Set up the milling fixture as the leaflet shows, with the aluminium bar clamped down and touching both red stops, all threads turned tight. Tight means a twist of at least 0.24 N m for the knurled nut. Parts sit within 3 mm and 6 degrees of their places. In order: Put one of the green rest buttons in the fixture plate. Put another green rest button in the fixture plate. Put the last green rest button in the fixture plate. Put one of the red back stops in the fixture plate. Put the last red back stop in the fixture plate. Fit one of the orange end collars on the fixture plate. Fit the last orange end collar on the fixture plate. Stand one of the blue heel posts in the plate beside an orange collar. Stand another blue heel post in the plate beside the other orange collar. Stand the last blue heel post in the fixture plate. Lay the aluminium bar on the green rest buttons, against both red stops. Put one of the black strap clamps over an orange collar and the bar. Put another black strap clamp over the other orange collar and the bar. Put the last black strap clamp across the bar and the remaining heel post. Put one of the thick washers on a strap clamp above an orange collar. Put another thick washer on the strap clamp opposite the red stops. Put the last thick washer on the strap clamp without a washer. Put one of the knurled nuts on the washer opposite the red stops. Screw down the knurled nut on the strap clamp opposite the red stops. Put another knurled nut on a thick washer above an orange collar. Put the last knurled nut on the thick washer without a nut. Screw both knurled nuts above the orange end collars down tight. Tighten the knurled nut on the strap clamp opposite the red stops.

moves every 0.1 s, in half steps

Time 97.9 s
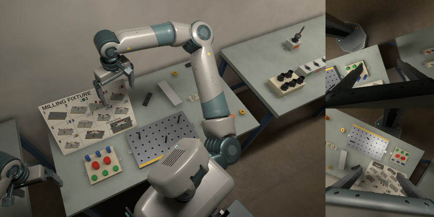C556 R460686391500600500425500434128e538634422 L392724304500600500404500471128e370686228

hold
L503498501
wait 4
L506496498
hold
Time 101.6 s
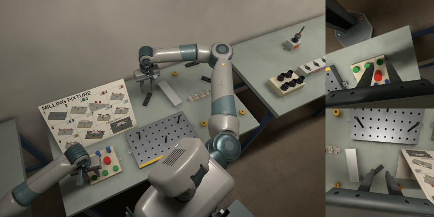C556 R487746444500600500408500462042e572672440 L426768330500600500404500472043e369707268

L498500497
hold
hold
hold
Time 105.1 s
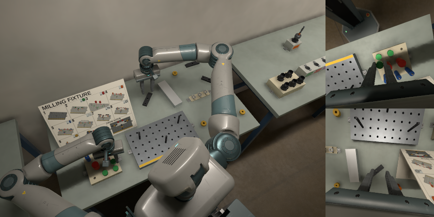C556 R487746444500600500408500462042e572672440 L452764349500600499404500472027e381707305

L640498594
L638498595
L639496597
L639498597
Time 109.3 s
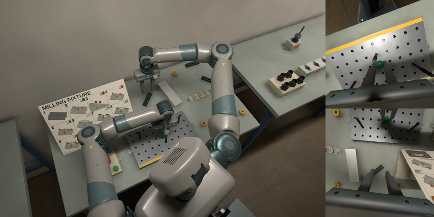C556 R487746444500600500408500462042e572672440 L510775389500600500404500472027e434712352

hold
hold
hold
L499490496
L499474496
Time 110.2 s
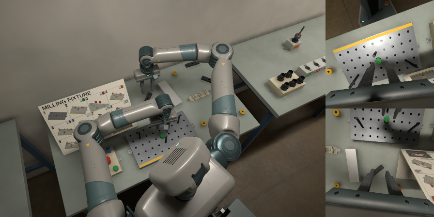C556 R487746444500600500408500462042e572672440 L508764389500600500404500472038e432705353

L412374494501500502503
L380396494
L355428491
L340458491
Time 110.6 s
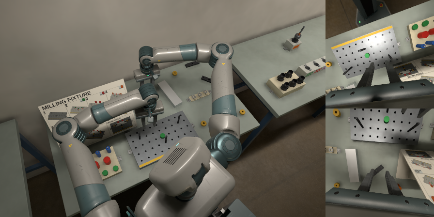C556 R487746444500600500408500462042e572672440 L488745389500600500404500472041e419690347

L333480491
L330492491
L330496491
L330498491
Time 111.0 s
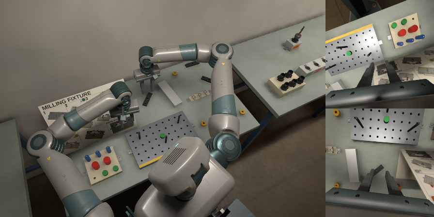C556 R487746444500600500408500462042e572672440 L461743388500600500404500472041e401690333

L330498491
L332500490
L344502489
L366506491
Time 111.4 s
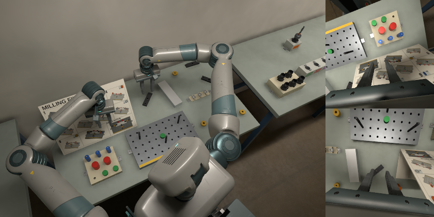C556 R487746444500600500408500462042e572672440 L434744387500600500404500472041e388691319

L396508492
L427510496
L455508497
L476506497
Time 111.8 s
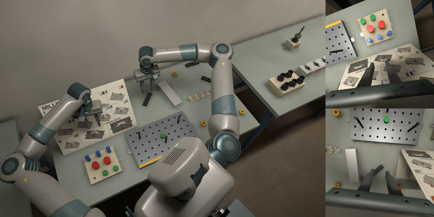C556 R487746444500600500408500462042e572672440 L422746387500600500404500472041e383692312

R499494491
R500486478
R497480449
R495476410
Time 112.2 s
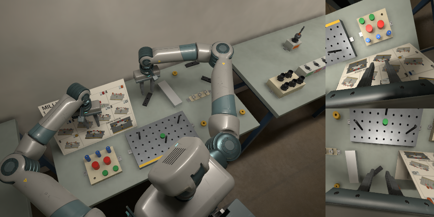C556 R487745440500600500408500462042e572671440 L421746387500600500404500472041e383692312

R491480371500498500500
R487486345e459474496
R483492331499496498500 Le500498500
R478496327
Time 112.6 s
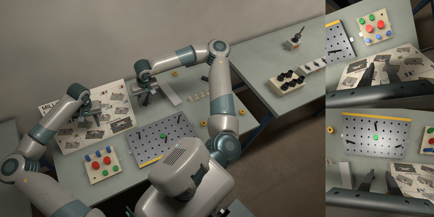C556 R484742416500600501408500461042e567667439 L421746386500600500404500472041e383692312

R469496328499496498500
R462498328 L499500498
R451498330497496499500e361474475
R442500331497496499500e346474464
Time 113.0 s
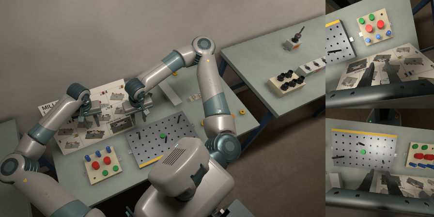C556 R478742389500600501409501459042e549663437 L421746387500600500404499472041e383692312

R433500335e337474450
R425502338498496501500e331482438
R417510344498496501500e331492428
R413522349498496501500e336504420
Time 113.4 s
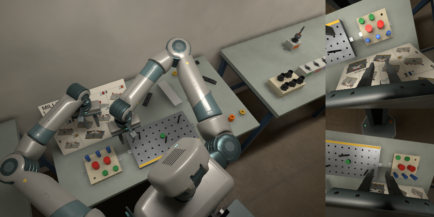C556 R465743363500600501410501457042e522658428 L421746387500600500404500472041e383692312

R415548362
R424580380498496501500
R440602407
R462610439
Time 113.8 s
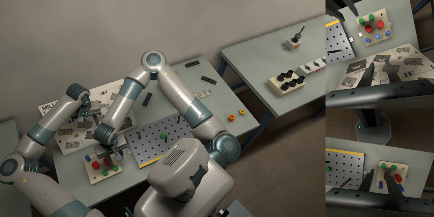C556 R453756345501600500410501456042e497664415 L421746386500600500404500472041e383692312

R481596467
R493574486e478550493
R499548496
R500526500
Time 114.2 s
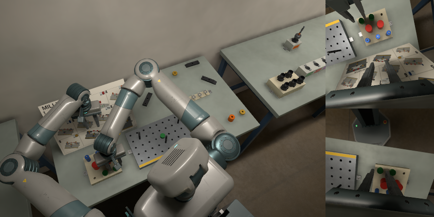C556 R451768342500600500410500455042e491673411 L421746386500600500404500472041e383692312

hold
hold
hold
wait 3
R504500499 L506498501
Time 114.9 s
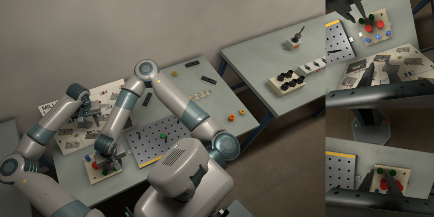C556 R451769342500600500410500455042e491674412 L421746386500600500404500472041e383692312

R506500501
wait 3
R502498499
hold
R502506499
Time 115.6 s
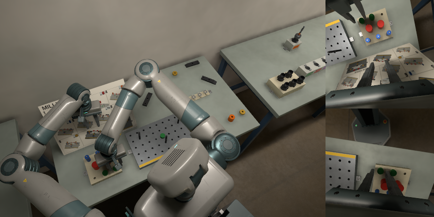C556 R451769342500600500410500455042e491674412 L421746387500600500404500472041e383692312

R500520500
R499534498
R500540500
R502536499
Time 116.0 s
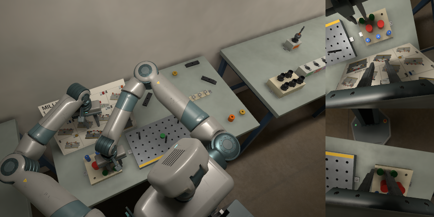C556 R451773343500600500410500455042e490678412 L421746387500600500404500472041e383692312

R502524499
R502512499
R502504499
hold
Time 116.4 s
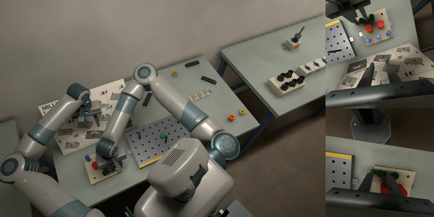C556 R451776343500600500410500455042e490680412 L421746387500600500404500472041e383692312

R502498499500500500460
R502498499500500500460
R502498499500500500465
hold
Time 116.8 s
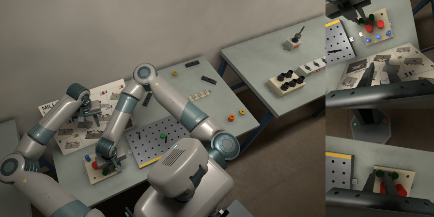C556 R451776342500600500410500455027e490680412 L421746387500600500404500472041e383692312

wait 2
R504484499
R504468499
R507446503
R514434510
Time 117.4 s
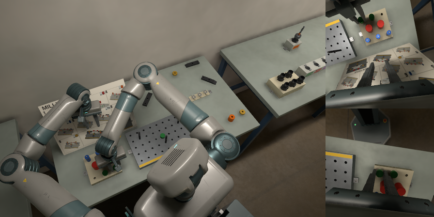C556 R451773342500600500410500455027e490678412 L421746387500600500404500472041e383692312

R537440530500504500500
R563456554500508500500e571462551
R591474579500516500500
R609484595500524500500
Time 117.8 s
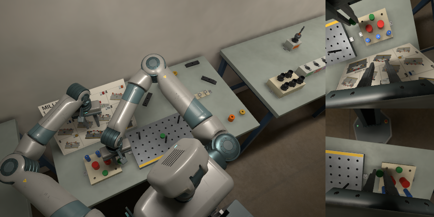C556 R459765350500600500409500459027e500671419 L421746387500600500404500472041e383692312

R621492605500532500500
R624496607502538499500e659496586
R626498608501542497500e667498573
R624498607501546497500e682500566
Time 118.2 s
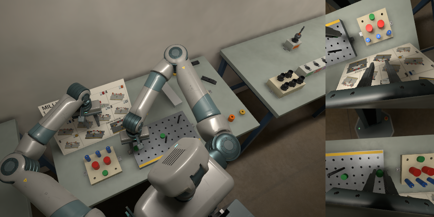C556 R478764367499600500403499477027e525670432 L421746387500600500404500472041e383692312

R624498607501546497500e693506554
R624498607502546499500e703510540
R624498607502544499500e709512524
R624500607502540499500e715518508
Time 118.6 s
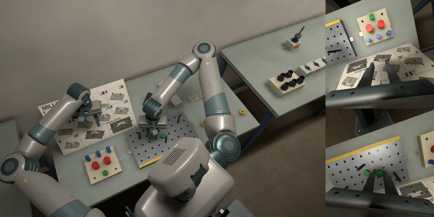C556 R498764385499600500400499503027e558671440 L422746387500600500404500472041e383692312

R623502605502536499500e712524490
R618506601502530499500e700530475
R601510586502522499500e666532468
R579516568e621530469
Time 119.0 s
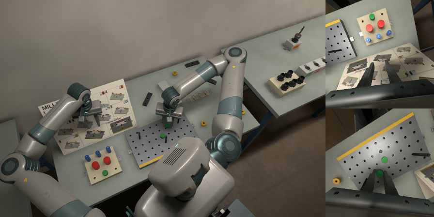C556 R518765401499600499402499521027e592676437 L422746387499600500404500472041e383692312

R548522543
R523526520
R506520506
R500512500
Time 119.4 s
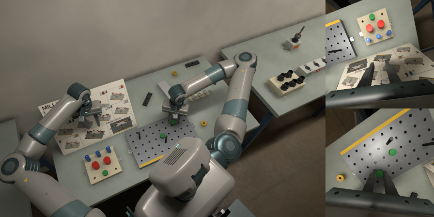C556 R524769407500600500403500523027e601679434 L422746387500600500404500472041e383692312

hold
R501500497
hold
hold
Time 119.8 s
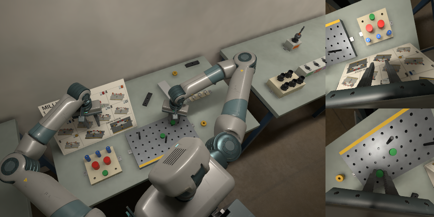C556 R524770407500600500403500523027e601680434 L422746387500600500404500472041e383692312

hold
hold
hold
R497498495
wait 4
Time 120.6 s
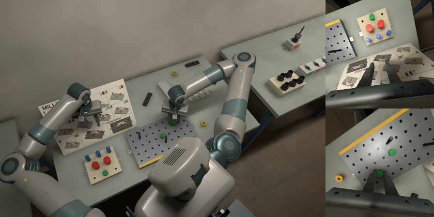C556 R524770407500600500403500523027e600680435 L422746387500600500404500472041e383692312

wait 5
R499502498
R499508498
R499512498
R499516498
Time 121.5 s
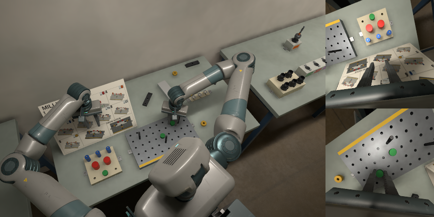C556 R523772407500600500403500523027e600680435 L422746387500600500404500472041e383692312

R498520497
R499524496
R501520497
R501512497
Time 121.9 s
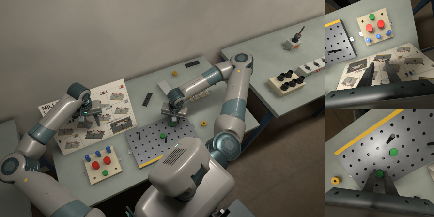C556 R523775407500600500403500523027e599682435 L422746387500600500404500472041e383692312

hold
R501500497
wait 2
R501500497500500500510 L504502485
R501496497 L509506467
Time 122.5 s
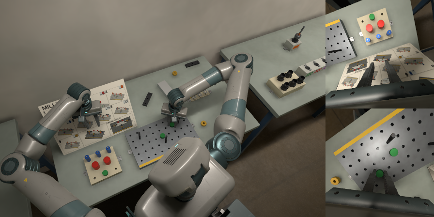C556 R523776407500600500403500523036e599682435 L422746387500600500404500472041e383692312

R501482497 L520516436500502500500
R501460497 L530522408500506500500
R498422497e507462493 L540528380499510498500
R499388498500500500506e516446487 L547530362499514498500
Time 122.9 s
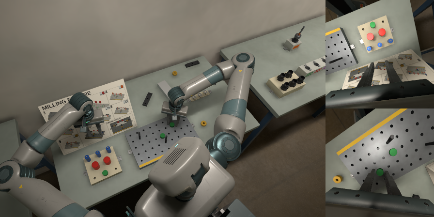C556 R523773407500600500403500523037e600680435 L425749377499600500404499474041e379695305

R503360501e522436483 L551532353499516498500e463522424
R509354506499500498504e532442479 L551534350499518498500
R521382524e542464477 L549540354499518498500
R531422539 L546550363497516499500
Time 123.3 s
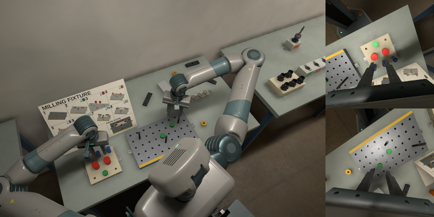C556 R524749408499600500403499523047e606671431 L434755351499600501401500484041e374698292

R533466543 L537560393
R529496536 L526564427497506499500
R519508521 L514554459
R509510511 L506542479499502498500
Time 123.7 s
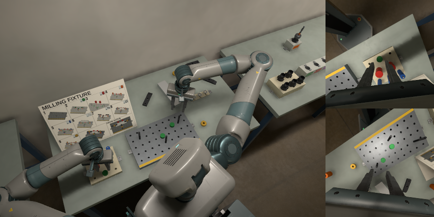C556 R529746415500600499403500523047e613673428 L439765337499600500401499488041e372705285

R503504501 L502526492
hold
L501506497
hold
